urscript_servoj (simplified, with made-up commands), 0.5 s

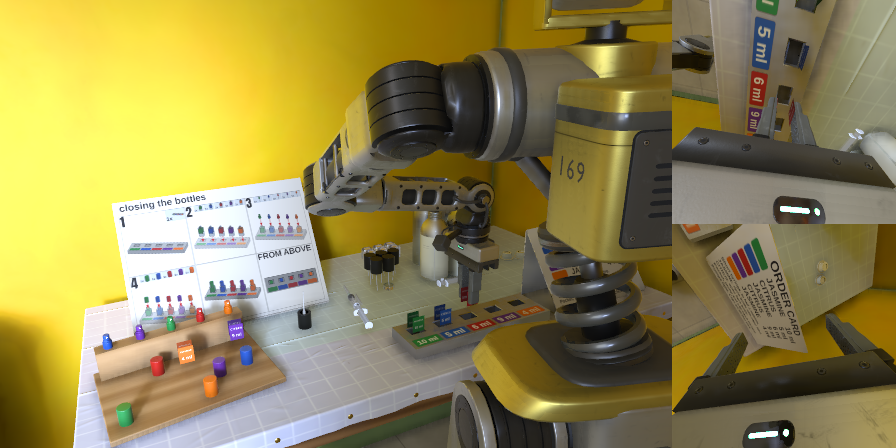R joints 36 57 -33 114 58 -87 -62, 467 -290 981, 36 7 -93, 91 17 37, 110. L joints 59 18 -92 95 -120 82 6, 368 19 822, 0 0 -100, 96 29 0, 20. Torso joints 474. Base. Camera -532 367 1293, 94 -9 -31, -11 -99 -4
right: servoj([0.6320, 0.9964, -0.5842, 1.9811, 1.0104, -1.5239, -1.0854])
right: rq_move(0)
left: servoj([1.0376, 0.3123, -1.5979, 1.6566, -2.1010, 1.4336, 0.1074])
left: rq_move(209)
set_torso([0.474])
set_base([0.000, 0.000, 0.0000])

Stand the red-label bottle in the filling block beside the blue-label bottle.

left: servoj([1.0198, 0.3065, -1.6102, 1.6288, -2.1178, 1.4076, 0.0967])
left: rq_move(223)
set_base([0.000, 0.000, 0.0004])
